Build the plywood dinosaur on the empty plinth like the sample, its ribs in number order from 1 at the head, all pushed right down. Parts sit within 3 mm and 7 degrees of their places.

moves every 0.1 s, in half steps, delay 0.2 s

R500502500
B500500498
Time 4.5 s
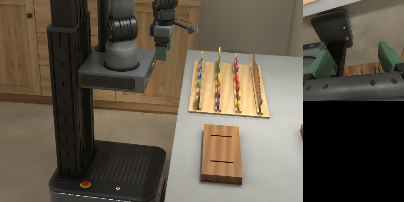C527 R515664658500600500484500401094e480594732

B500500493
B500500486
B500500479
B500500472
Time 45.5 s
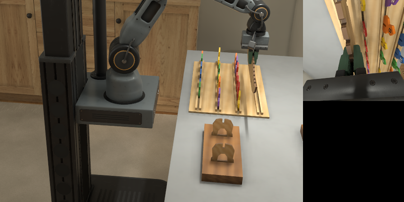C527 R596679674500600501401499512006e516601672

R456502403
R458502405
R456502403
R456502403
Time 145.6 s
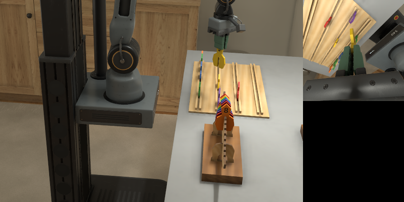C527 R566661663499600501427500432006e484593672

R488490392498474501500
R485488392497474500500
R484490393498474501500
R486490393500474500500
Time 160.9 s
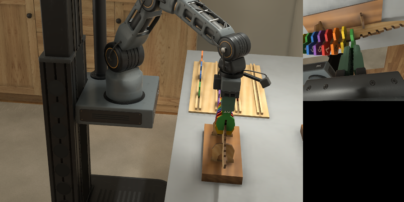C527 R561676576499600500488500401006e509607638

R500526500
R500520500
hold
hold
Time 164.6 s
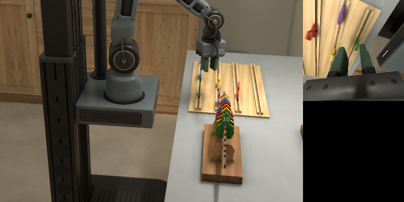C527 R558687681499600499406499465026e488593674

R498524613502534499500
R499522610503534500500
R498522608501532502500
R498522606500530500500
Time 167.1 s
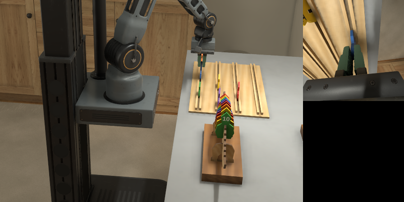C527 R557703727499600500401499511006e505599690

R500494500
R500478500
R500450500
R499420498
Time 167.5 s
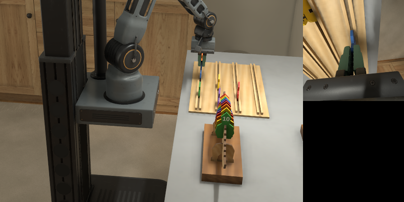C527 R557702727499600500401499511006e505599690

R499404491
R499402481500496500500
R499424454500488500500
R498452420498476501500
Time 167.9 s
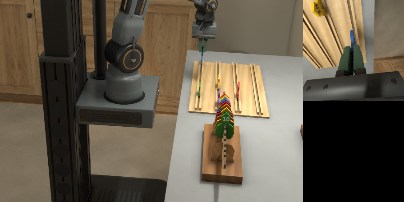C527 R557684726500600500401500511006e497596684

R497476398498470501500
R498482392500468500500
R497484391499468498500
R497484388497468500500
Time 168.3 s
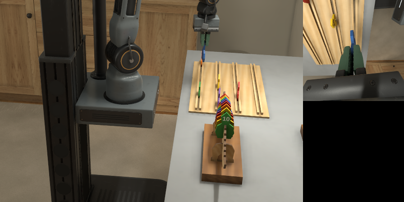C527 R557673705500600501400500490006e484593674

R497484388497468500500
R498484390498468501500
R497484391498468501500
R498484390497468500500
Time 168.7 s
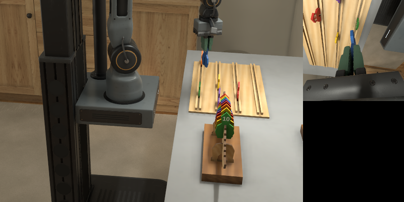C527 R556670685500600501405500470006e478593672

R497484391497468500500
R497484388498468501500
R497484388498468501500
R499484390497468500500
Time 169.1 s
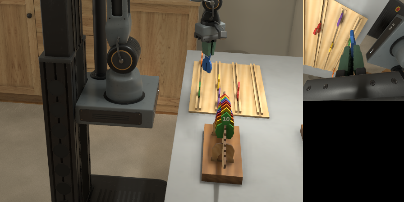C527 R555665661500600501415500448006e474593673

R499486390497468500500
R499486390500468500500
R497484388500468500500
R497484388498470501500
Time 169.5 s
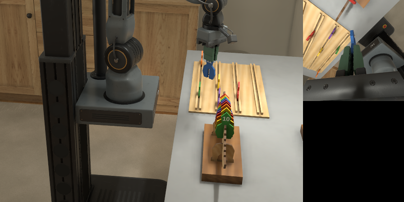C527 R554661638500600500429500429006e479593673

R499486390497470500500
R499486390497472500500
R498486395498472501500
R497490408498472501500
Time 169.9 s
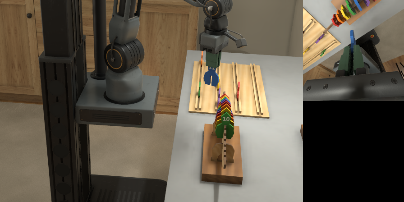C527 R553657614500600501447500415006e487593667

R501496413500472500500
R500500408500472500500
R500504401497472500500
R497506398497472500500
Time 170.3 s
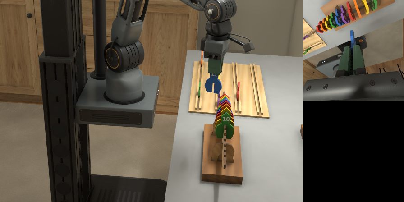C527 R553654594500600501466501406006e495596657

R497510411500474500500
R498514437500482500500
R500510466497490500500
hold
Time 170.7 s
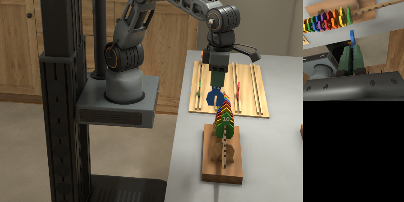C527 R552655574499600501485501401006e501602643

R500504497
hold
hold
R512514499
R525530497501500502500
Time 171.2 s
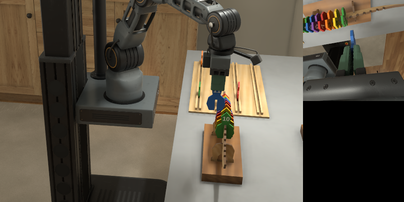C527 R552656571500600499488499401006e503603640

R536548496
R539560496
R530560498
R516552498
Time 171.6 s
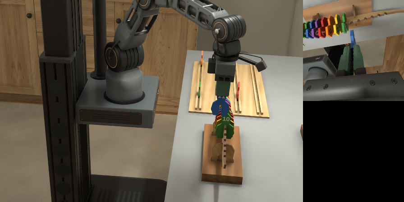C527 R557661571499600500488500401006e506606638

R504542499
R500536500
R500534500
R498534501
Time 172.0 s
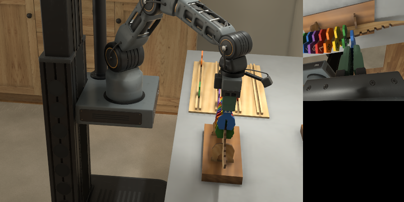C527 R561672570499600500488500401006e509609635

R500534500
R500532500
R499528498
R500522500
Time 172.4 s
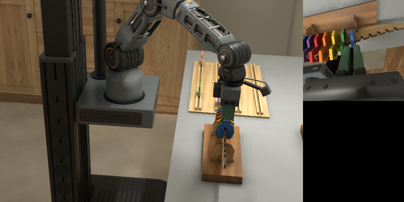C527 R561680571499600500488500401006e510610634

R500514500
hold
hold
R500502500
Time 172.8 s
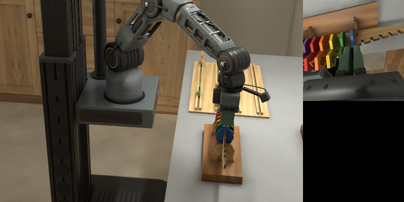C527 R561683571499600500488500401006e511610634

hold
hold
hold
R500502500500500500510
R500502500500500500504
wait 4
R500498500
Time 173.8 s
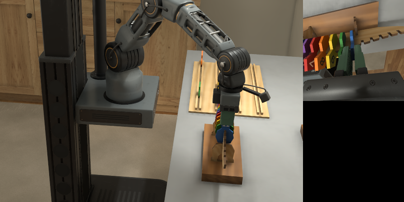C527 R561683570499600500488500401009e511610634

R500484500
R500466503
R499446513500504500500
R501446529500512500500
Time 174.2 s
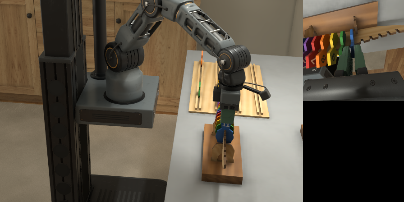C527 R561680570499600500488500401009e510610634

R503468552500522500500
R506494572501532502517
R508504586502536499500
R508506588502534499500
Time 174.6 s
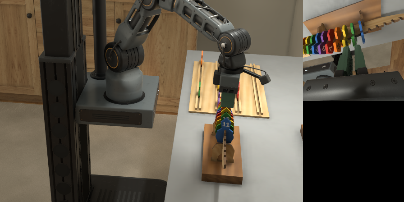C527 R561671579499600500475500403009e508605640

R506506582500534500500
R506506570501536502500
R506508562500534500500
R505510561500530500500
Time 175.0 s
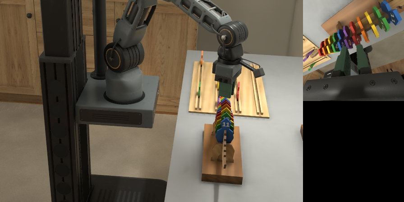C527 R563672599499600500448500415025e503599652

R504512559502528499500
R505516558502530499500
R506522565500534500500
R507526574501536502500
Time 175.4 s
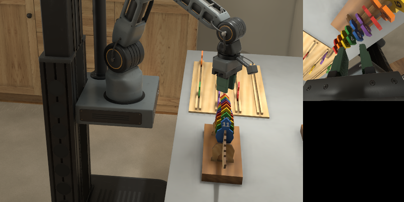C527 R564674610499600500432500427026e500597657

R507530584500536500500
R506532590500536500500
R507530587502538499500
R508528578502538499500
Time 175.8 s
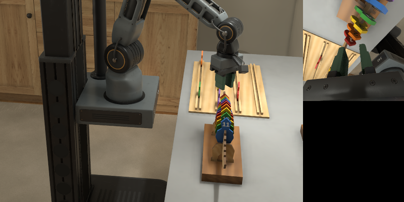C527 R565680629499600500413499450026e498595663

R506526570500536500500
R505526568500536500500
R505532571502538499500
R506536572502538499500
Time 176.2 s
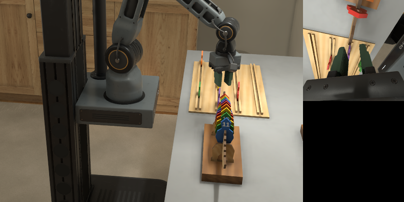C527 R567686645499600500403499476026e497595667

R507542577501538502500
R506540572501534502500
R506532555502526499500
R503522535500518497500
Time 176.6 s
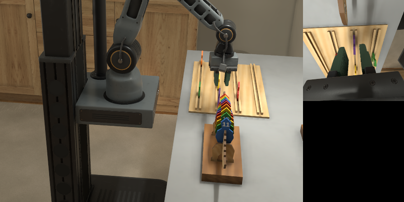C527 R568693660499600500400499501026e499595669

hold
R500504503
hold
hold
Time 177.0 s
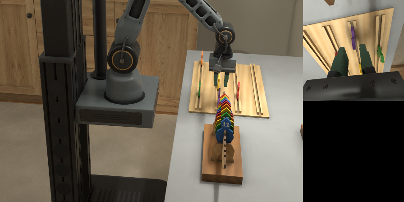C527 R568697666500600500401500512026e502596671

R500510500501500502489
R500520503
R500530503
R500534500
R500532500
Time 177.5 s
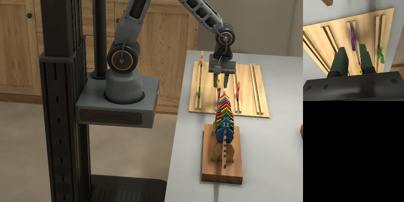C527 R568698666499600501401499512025e503596671

R500524500
R500514500
hold
hold
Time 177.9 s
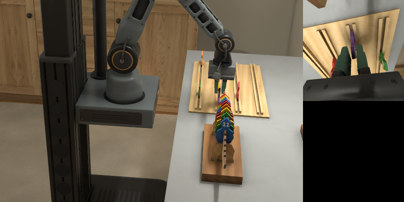C527 R568704666499600501401499512015e507598670

R500500500502500499485
hold
hold
hold
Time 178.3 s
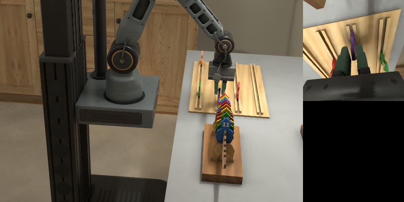C527 R568705666500600501401500511015e507598670

hold
hold
R500500500
R500488500
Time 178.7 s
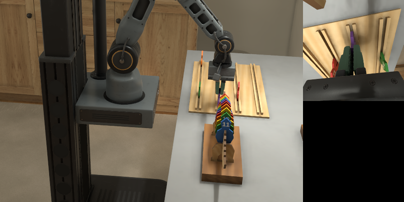C527 R568705666500600501401500511006e507598670

R500468500
R500438500
R499414498
R497408492500498500500
